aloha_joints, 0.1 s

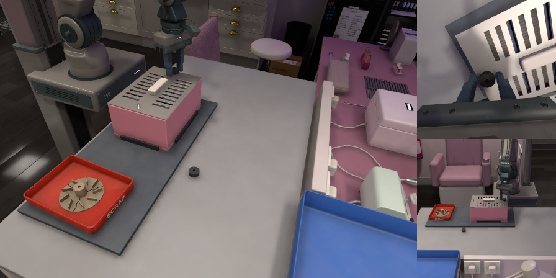R joints 0 9 -9 121 2 50 -171, 446 -54 1000, 0 0 -100, -33 -95 0, 37. Torso joints 498. Base. Camera 803 -760 1399, -24 72 -65, 94 35 5
[-0.009, 0.158, -0.159, 2.108, 0.030, 0.881, -2.977, 0.33, 0.498, 0.000, 0.000, 0.000]

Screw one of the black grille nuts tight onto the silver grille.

[-0.006, 0.157, -0.158, 2.106, 0.029, 0.884, -2.997, 0.33, 0.498, 0.000, 0.000, 0.000]
